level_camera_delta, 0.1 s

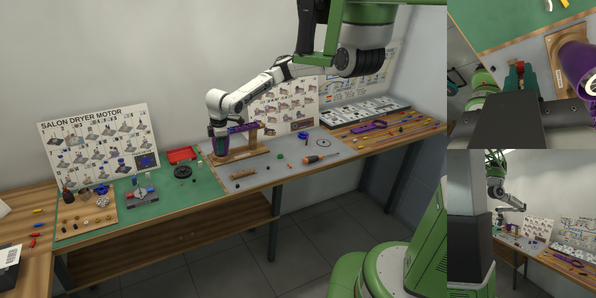R -35 660 993, 0 100 0, -22 0 98, 12. Base. Camera 793, -2 55 84, 100 3 0

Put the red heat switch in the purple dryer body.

R521466536500495499488 B500500500
